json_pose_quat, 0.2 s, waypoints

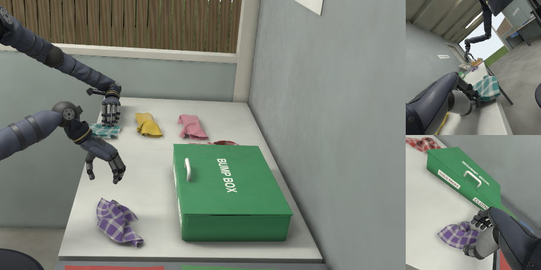R 541 -251 128, 0 0 -100, 100 8 0, 53, tips 15 13 124, 21 81 125, 4 81 125, -13 81 121, -27 83 109. L 432 399 23, 5 -61 -79, -7 79 -61, 0, tips 15 -35 125, 25 -47 125, 4 -51 126, -13 -48 122, -27 -49 109. Base. Camera 773 -1542 832, 3 92 -39, 100 0 8
{"right": {"position": [0.541, -0.251, 0.128], "rotation": [0.000, 0.677, 0.736, -0.001], "gripper": 0.053, "thumb": [0.015, 0.013, 0.124], "index": [0.021, 0.081, 0.125], "middle": [0.004, 0.081, 0.125], "ring": [-0.013, 0.081, 0.121], "little": [-0.027, 0.083, 0.109]}, "left": {"position": [0.432, 0.399, 0.023], "rotation": [0.014, -0.042, 0.945, -0.324], "gripper": 0.000, "thumb": [0.015, -0.035, 0.125], "index": [0.025, -0.047, 0.125], "middle": [0.004, -0.051, 0.126], "ring": [-0.013, -0.048, 0.122], "little": [-0.027, -0.049, 0.109]}, "base": [0.000, 0.000, 0.000]}

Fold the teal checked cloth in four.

{"right": {"little": [-0.028, 0.083, 0.109]}, "left": {"position": [0.433, 0.399, 0.024], "thumb": [0.017, -0.061, 0.115], "index": [0.020, -0.037, 0.120], "middle": [0.005, -0.043, 0.122], "little": [-0.027, -0.050, 0.109]}}
